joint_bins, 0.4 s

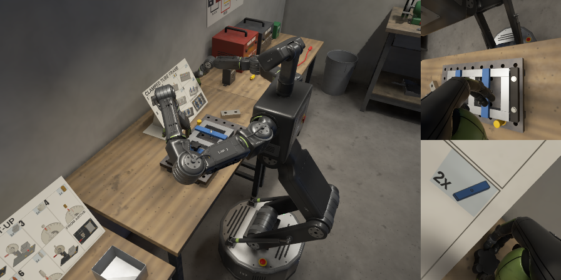R joints 79 42 -87 50 86 -44 1, 677 -369 850, 0 0 -100, 99 12 0, 36, tips 15 19 125, 24 70 126, 7 70 126, -10 40 66, -21 39 59. L joints 106 70 -79 112 120 -102 -95, 370 298 1071, 43 11 -90, 69 60 40, 64, tips 15 -7 124, 24 -86 126, 6 -86 125, -10 -41 66, -22 -39 60. Torso joints 383. Base. Camera -221 1087 1892, 36 -67 -65, -88 -47 1

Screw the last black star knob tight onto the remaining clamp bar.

128 128 128 128 128 128 128 42 131 155 118 127 115 123 127 116 123 128 128 125 128 128 126 128 128 128 128 128 128 128 171 128 128 128 128 128 128 128 128 128 128 128 128 128 128 128 128 128 128 128
